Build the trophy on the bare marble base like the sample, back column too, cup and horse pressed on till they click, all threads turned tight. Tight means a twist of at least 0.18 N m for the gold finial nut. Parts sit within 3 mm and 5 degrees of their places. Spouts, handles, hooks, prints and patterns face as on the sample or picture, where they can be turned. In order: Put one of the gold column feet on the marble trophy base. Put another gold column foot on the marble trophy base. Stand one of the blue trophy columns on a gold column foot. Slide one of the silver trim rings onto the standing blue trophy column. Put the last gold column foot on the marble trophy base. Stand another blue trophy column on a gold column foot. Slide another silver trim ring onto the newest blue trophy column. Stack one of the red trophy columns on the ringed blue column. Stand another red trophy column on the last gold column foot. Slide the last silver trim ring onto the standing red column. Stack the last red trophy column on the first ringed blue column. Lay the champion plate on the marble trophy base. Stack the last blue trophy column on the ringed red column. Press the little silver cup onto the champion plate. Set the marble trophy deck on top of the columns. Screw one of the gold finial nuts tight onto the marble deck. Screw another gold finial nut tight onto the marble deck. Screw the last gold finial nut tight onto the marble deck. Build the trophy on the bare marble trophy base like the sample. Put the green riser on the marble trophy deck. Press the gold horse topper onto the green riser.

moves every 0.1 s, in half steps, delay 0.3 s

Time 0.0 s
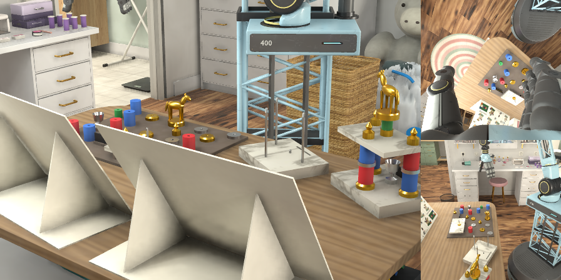C520 R414585779501600500600500490152t500408676i530590678m500590678r470590678e509466823

hold
Ri500503499r500503499
Ri500513494r500513494
Ri500520490r500520490
Ri500527483r500527483
Ri500521485r500521485
Ri500514489r500514489
Ri500507494r500507494
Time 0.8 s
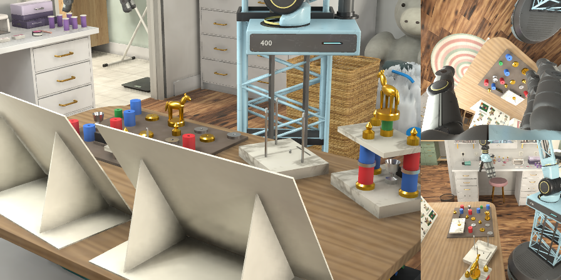C520 R414585779500600500600500490152t500408676i530606671m500590678r470606671e509466823

hold
hold
R502492499t500504500m500497500
R503480497t500507500m500493500
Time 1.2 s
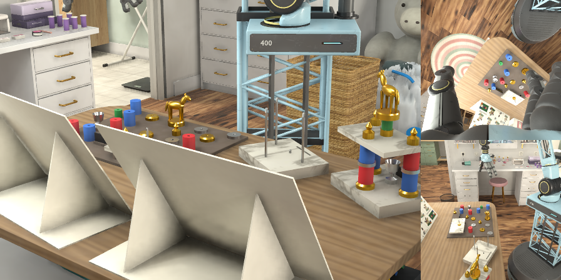C520 R414585779500600500600500490152t500407676i530624657m500590678r470624657e509466823

R514480488t500510500m500490500
R527494476t500510499m500490499
R542518457500502500500t500510499m500490499
R557540444t500508500m500490500
R566554436500502500500t500507500m500490500
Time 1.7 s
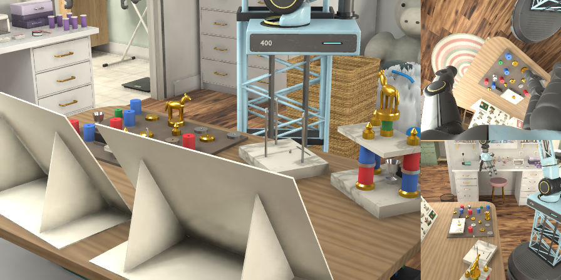C520 R414582778500600500600500490148t500413676i530624657m500584679r470624657e511465823

R569558434t500506500m500489500
R570558431500502500500t500507500m500489500
R570560431t500507500m500489500
R571560432499502498500t500508499m500489500
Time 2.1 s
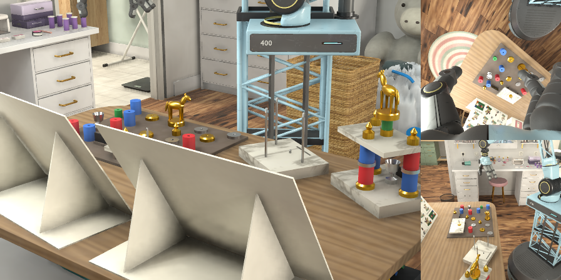C520 R426589767500600500599500489122t500425676i530624657m500570678r470624657e514464819

R571560432499502498500t500508500m500489500
R571558432500502500500t500509500m500489497
R571558429500502500500t500509500m500488492
R571558432t500509500m500489488
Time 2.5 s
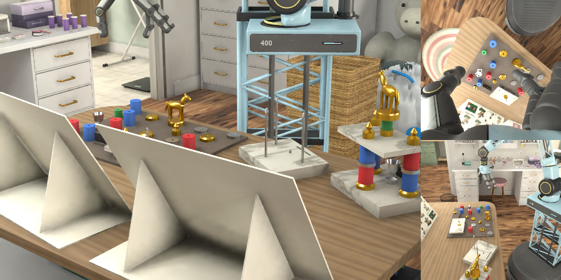C520 R441601753500600501599500488100t500433676i530624657m500556678r470624657e514464814

R569558434499502498500t500509500m500495493
R570558431t500509499m500496492
R571558429497502500500t500510495
R571560429t500511490m500498496
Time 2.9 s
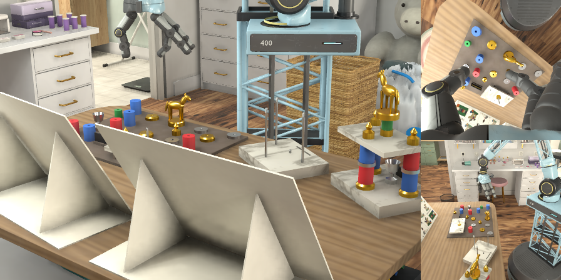C520 R456613739500600501599500486075t500442676i530624657m500540670r470624657e511466806

R571558432500502500500t500511486
R571558432500502500500t500505492e479528433
R570558431t500503494
R569558434497502500500t500501496
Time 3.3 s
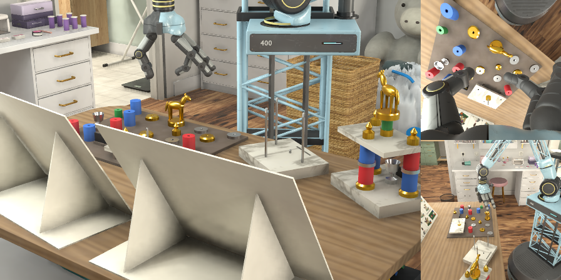C520 R469624727500600501599500485060t500452674i530624657m500536663r470624657e506470794

R570558431t500504502i500497502m500491497r500497502
R563556439500502500500t500498503i500501500m500500499r500501500
R550554451t500501500i500501500m500498499r500501500
R530544468t500499497i500502499m500504501r500502499
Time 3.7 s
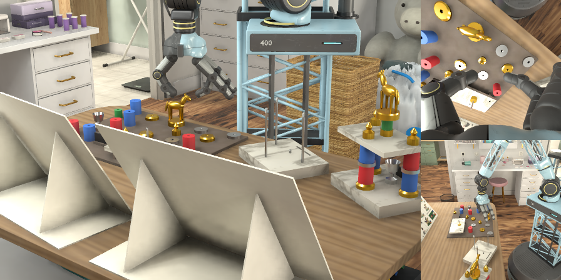C520 R486638711500600501599500483051t500462661i530624657m500536662r470624657e503476779

R515534487
R503520497
hold
hold
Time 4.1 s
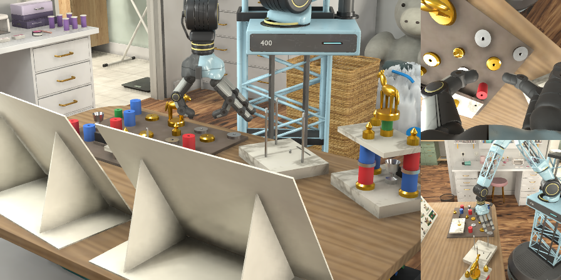C520 R497649701500600501598500482047t500463661i530625656m500533661r470625656e503483764

hold
hold
R501502502
R504508502
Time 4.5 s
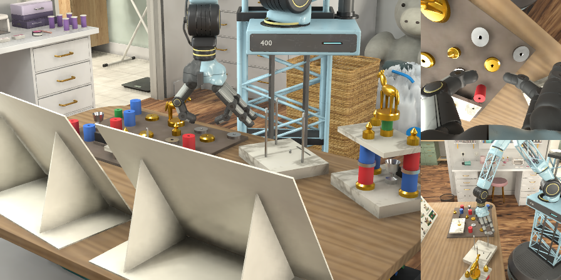C520 R497652700500600501598500482050t500462660i530625657m500535661r470625657e503485762

R507518502497500500500
R504532502
R501544502
R500544500
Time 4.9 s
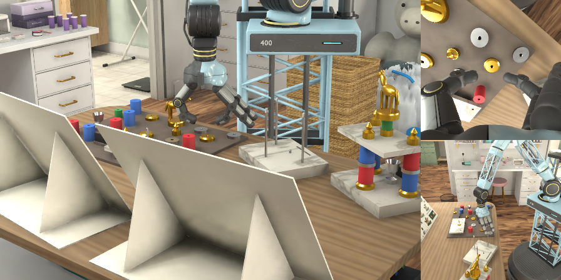C520 R498653701500600501598500482050t500462660i530625657m500535661r470625657e503485762

R502538499t500502498m500498498
R500526500t500505498m500495498
R500518500m500495499
R500508500m500495500
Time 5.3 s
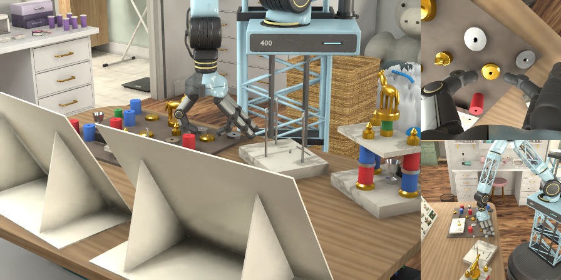C520 R498662701501600500598499482050t500462659i530625657m500535661r470625657e501489757

Rt500502500m500495500
Rt500504500m500495500
Rt500506500m500495500
Rt500505499i500498501m500494498r500498501
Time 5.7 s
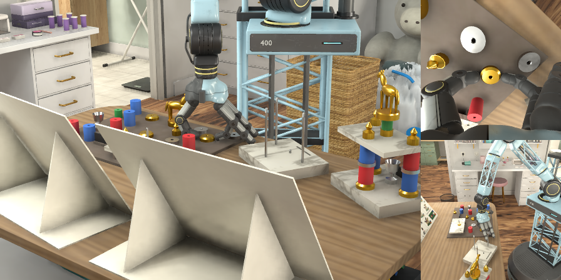C520 R498665701500600500598499482040t500467658i530625657m500530660r470625657e501491754

Rt500508497i500495504m500487494r500495504
R500492500t500509496i500493506m500484493r500493506
R500482500t500508497i500492506m500486494r500492506
R500468500t500509496i500492506m500486494r500492506
R500460500t500510495i500492506r500492506
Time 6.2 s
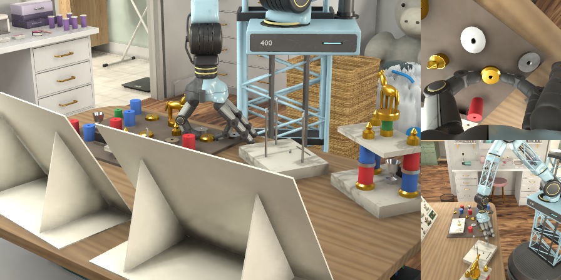C520 R498665701500600500598499482036t500469658i530622659m500528660r470622659e501491754

R501462502t500512495i500492505m500484494r500492505
R500472500i500492505r500492505
R500488500t500512494i500492505m500483493r500492505
Rt500513494i500492505m500482493r500492505
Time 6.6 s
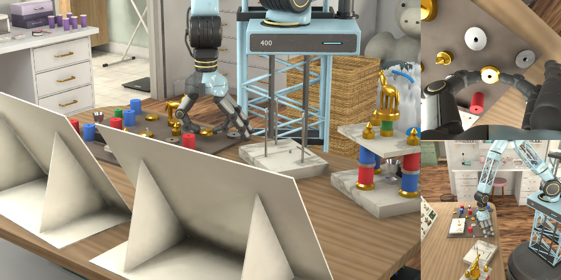C520 R498660701500600499598500482034t500469658i530614665m500526659r470614665e502488758

hold
hold
R500486500
R503470497t500514493i500498501m500482492r500498501
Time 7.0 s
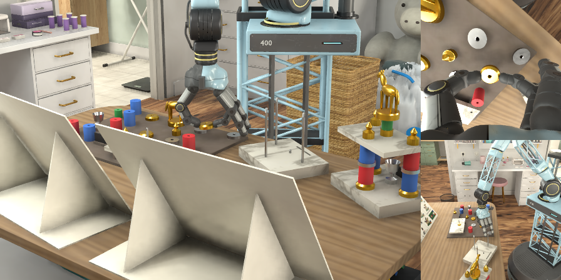C520 R498655701500600500598500482034t500469659i530603673m500526659r470603673e503486761

R511444491
R521426482500498500500
R530410471500494500500
R539406463501492502500
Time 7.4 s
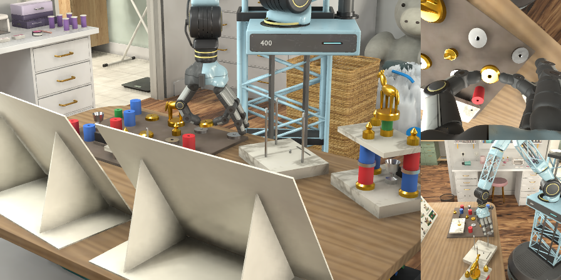C520 R498653701500600499598500482033t500469659i530600675m500526660r470600675e504484762

R545408455501492502500
R553416448500492500500
R562432440502490499500
R568448432501488502500
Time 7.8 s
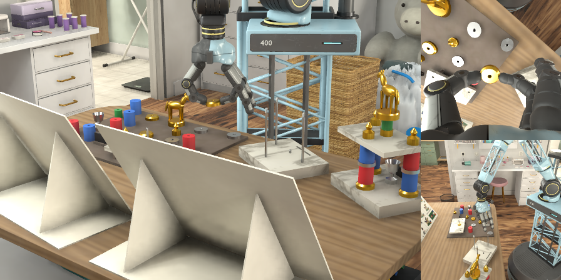C520 R504635695499600499599500485033t500469659i530599675m500526660r470599675e511476770

R574464424501486502500
R579474423500486500500
R580480422500486500500
R580482422498486501500
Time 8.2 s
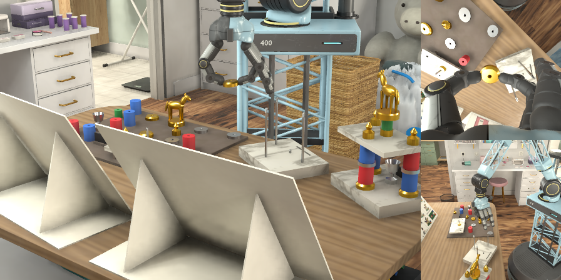C520 R516620684499600500600501493033t500469659i530598675m500526659r470599675e519473770

R580482422498486501500
R579480423498486501500
R579480423498488501500
R577484424498488501500
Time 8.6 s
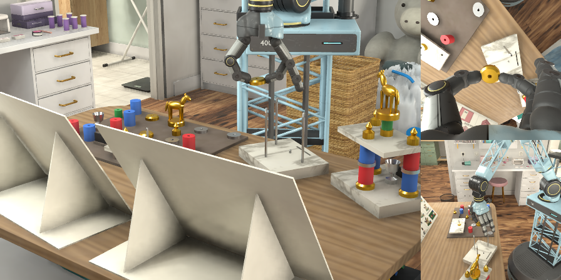C520 R533615668498600500600502502033t500469659i530598675m500526659r470599675e523476760

R566498436498488501500
R550514451498490501500
R529530469
R514540485498498501500
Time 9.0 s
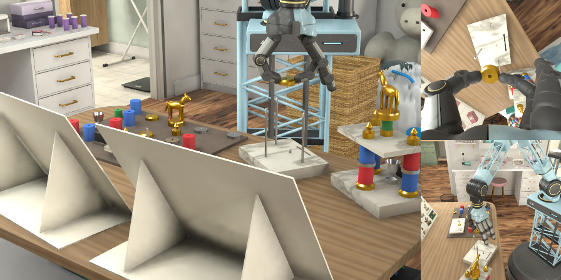C520 R550611652497600499599503512033t500469659i530598675m500526659r470599675e528482749

R503546497
R500542500t500514492i500499500m500482493r500499500
R498534501e489516488
R500526500i500498500r500498500e491514489
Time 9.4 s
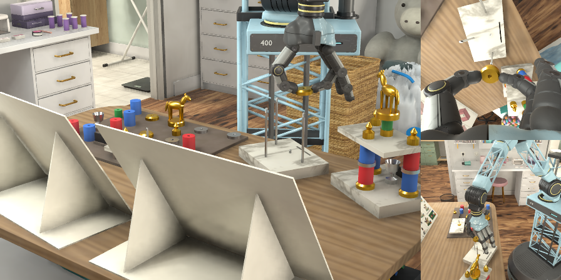C520 R557617645496600499599505516033t500469659i530598675m500526659r470598675e530488741

R500514500i500497501r500497501e495506494
Re499500498
hold
hold
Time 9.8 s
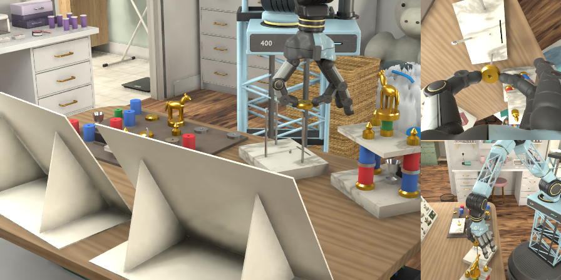C520 R557625645496600499599505516033t500470659i530597675m500526660r470597675e529491738

hold
hold
R498504501500500497500
R498508501500500494500
R496514501501500492500
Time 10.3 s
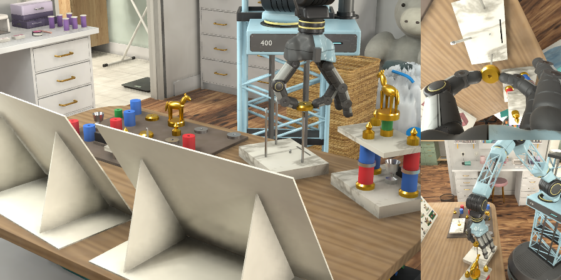C520 R557625645496600499599505516033t500470658i530595676m500526660r470595676e529491737

R498514501
R498516501502500496500
R500512500
R500508500
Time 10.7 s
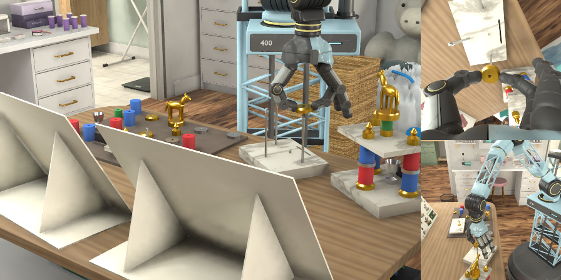C520 R557627645500600499599501516033t500470658i530595676m500526660r470595676e527492737

R500502500
hold
hold
R498512501
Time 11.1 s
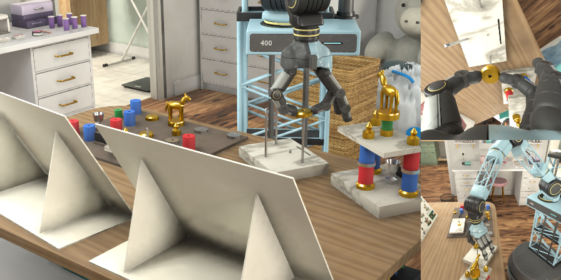C520 R557629645501600500599499516033t500470658i530595676m500526660r470595676e525494736

R500526500497500500500
R498542501492500499500
R498548501483500499500
R497552503473500497500
R497552503463500495500
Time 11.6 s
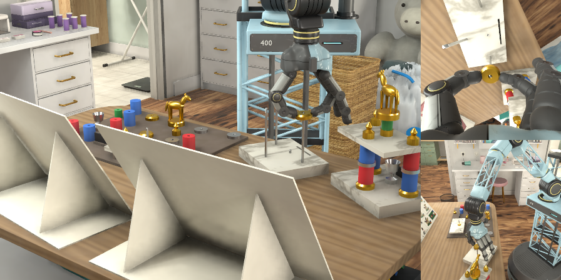C520 R557632645501600499599500516033t500470658i530595676m500527660r470595676e525494735

R497552505459500493500
R497548505461500495500
R498538504469500495500t500513494m500480491
R501526504478498496500
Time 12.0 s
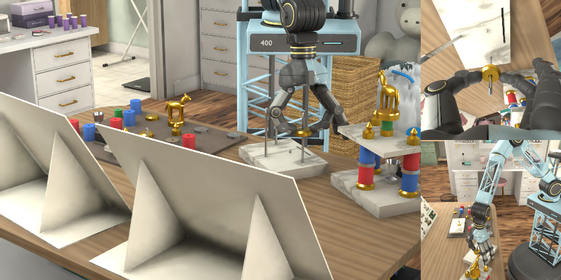C520 R557642645503598482599500516033t500471658i530595676m500527661r470595676e527493736

R501520504482498497500
R500526503486500499500
R500534500489500499500
R500536500t500507497m500488495
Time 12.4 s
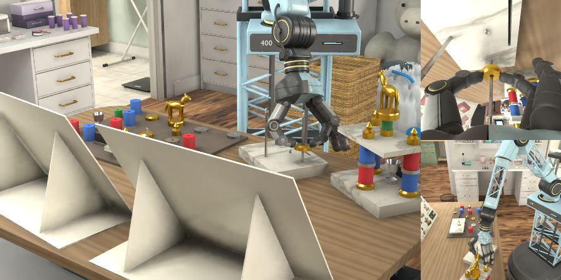C520 R557650645507592461599499516031t500472657i530595676m500527661r470595676e537490736

R500528500t500501500m500499500
R500516500t500499500m500501500
hold
R500500500t500498499m500502500
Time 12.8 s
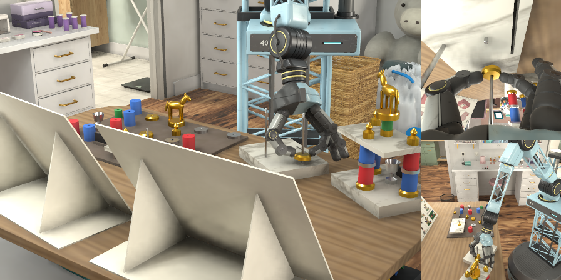C520 R557657645509589454599499517031t500472657i530595676m500527662r470595676e551492731

Rm500502500
Rt500495500m500506500
Rt500492502i500514492m500507500r500514492
Ri500520489m500506500r500520489
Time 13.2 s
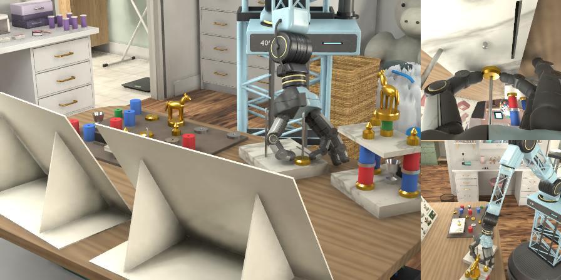C520 R557659645508589454599499517034t500471657i530595676m500528661r470595676e552493730

Ri500520488m500503500r500520488
Ri500517488r500517489
R500494500r500511491
R498482501i500507494
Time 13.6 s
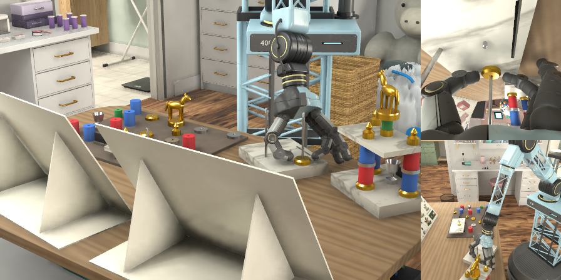C520 R557659645508589454599500517045t500466658i530601673m500534662r470601673e553493730

R500474503502500499500i500504497r500504497
R500472503507500499500
R500470500511500501500
R499470498513500502500
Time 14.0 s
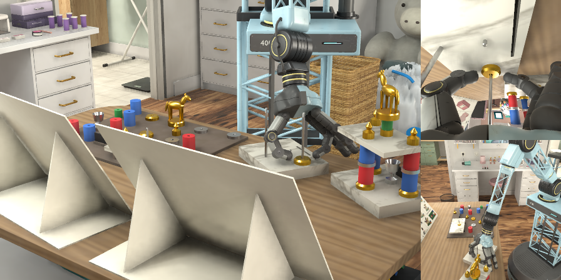C520 R557657645508589454599500517049t500463659i530622659m500536662r470622659e552492731

R502472499517500504500
R500472497521500503500
R500472497523500501500
R500464497528500502500
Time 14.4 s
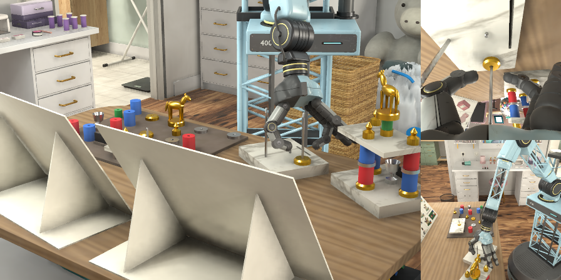C520 R557651646507591460599500517050t500463659i530625657m500536662r470625657e540490735

R503456497535500504500
R502452496537500505500
R502452496532500503500
R503444497524500503500
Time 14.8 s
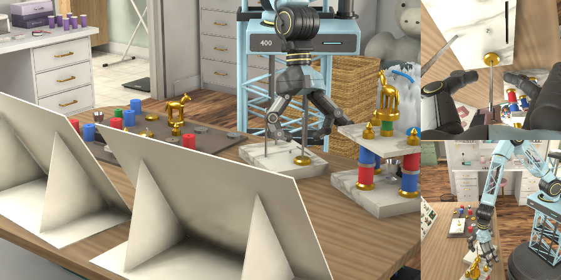C520 R557645645504597475599500516050t500463659i530625657m500536662r470624657e525492737

R502434499514500501500
R500416500508500501500
R497404503
R486416515
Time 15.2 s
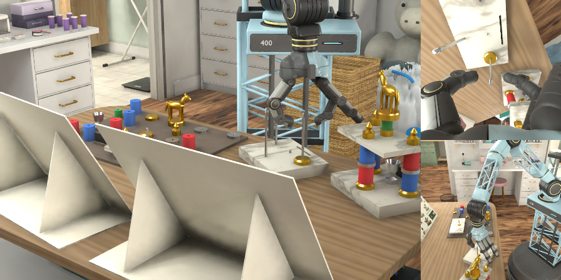C520 R557634645501600496599499517050t500463659i530625657m500536662r470624657e522496735

R470438532
R448472553
R432498571
R424514580
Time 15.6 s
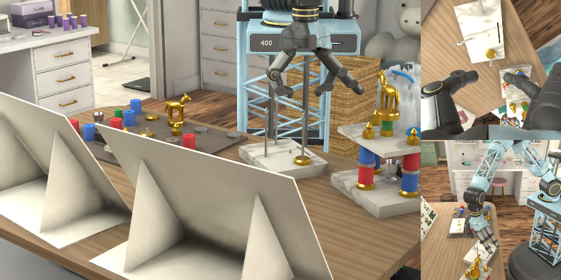C520 R556616646501600500599499517050t500463659i530625657m500536662r470624657e523489743

R423516581
R423516581
R424516583
R424516583
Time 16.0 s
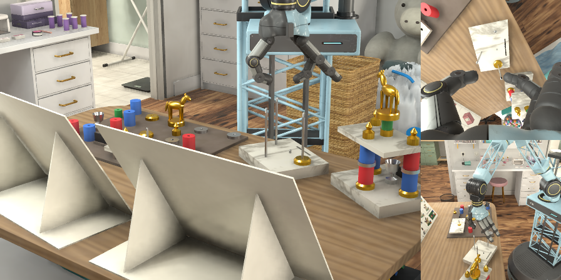C520 R543614659501600499599499517050t500463659i530625657m500536662r470624657e518481755

R423518581
R423516581
R421516583
R422516584
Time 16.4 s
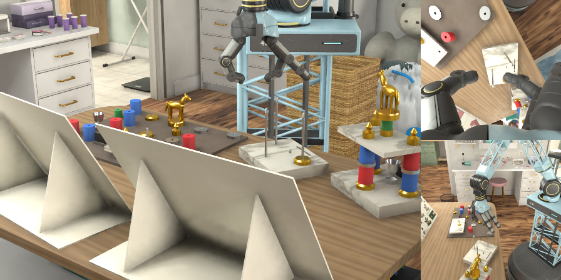C520 R529617674501600499599499517050t500463659i530625657m500536662r470624657e514476768

R423516581
R423514581
R424516583e480494550
R424516583e480496550
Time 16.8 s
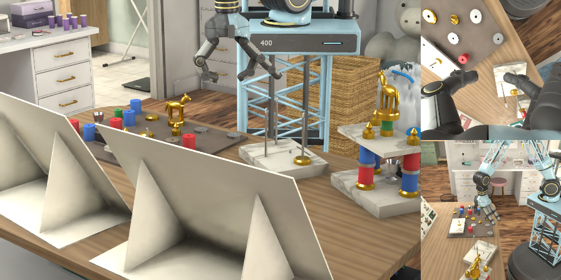C520 R510621693501600499599499517050t500463659i530625657m500536662r470624657e511473779

R423516581e483498547
R424514583e484498546
R424514583e483500544
R424516583e482502543
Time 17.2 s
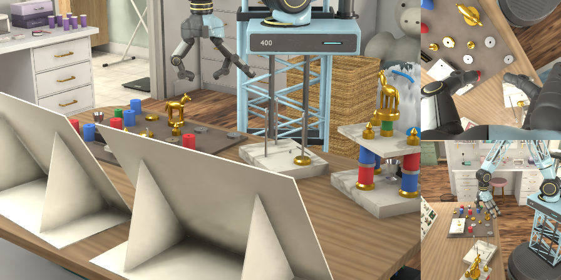C520 R494624710501600499599499517050t500463659i530625657m500536662r470624657e507471790

R423516581e480504541
R424516580501500502500e478506541
R426518579e475508538
R435530571e468516528
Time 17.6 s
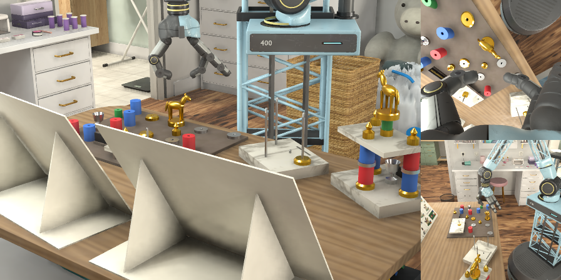C520 R478627727502600499599499517050t500463659i530625657m500536662r470624657e503471800

R447544558e461522516
R462554541e457528503
R476556527e458528492
R488560513501502502500e460530479
